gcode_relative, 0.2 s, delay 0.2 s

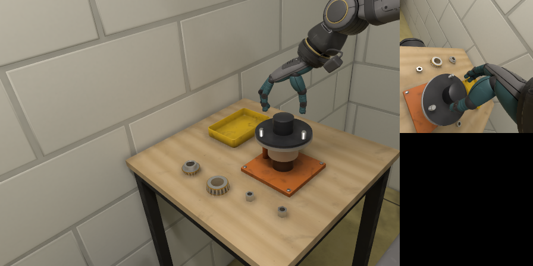R 448 40 171, 0 0 -100, 91 40 0, 65, tips 13 0 105, 20 79 105, 5 78 105. Base. Camera 67 562 504, 69 -52 -51, -65 -75 -12

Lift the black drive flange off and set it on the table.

G91 G1 X0.5 Y-0.7 Z-12.0 A0.0 B0.0 C0.0 S57.3
M100 (thumb) 0.0 -0.2 -1.4
M100 (index) 0.0 -2.8 0.0
